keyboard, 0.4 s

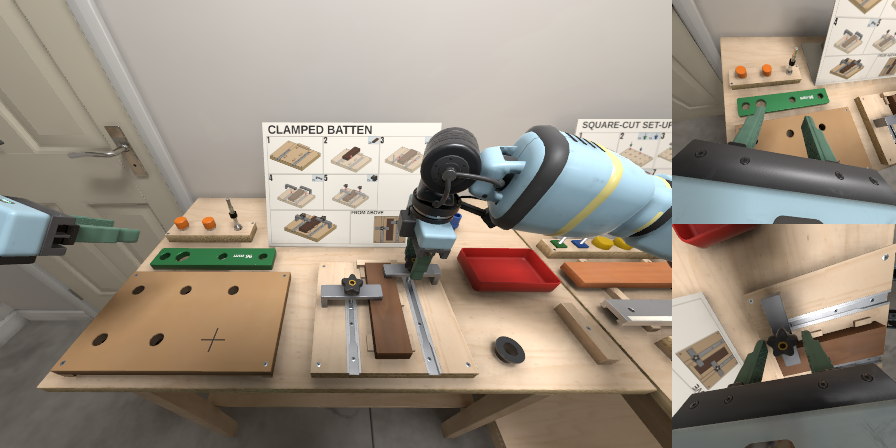R 151 336 286, -1 100 1, -7 1 -100, 49. L -346 234 262, 26 70 66, 93 0 -37, 52. Base. Head 0 40. Camera 421, 0 64 77, 100 0 0

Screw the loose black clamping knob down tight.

R> d1 q38 l1
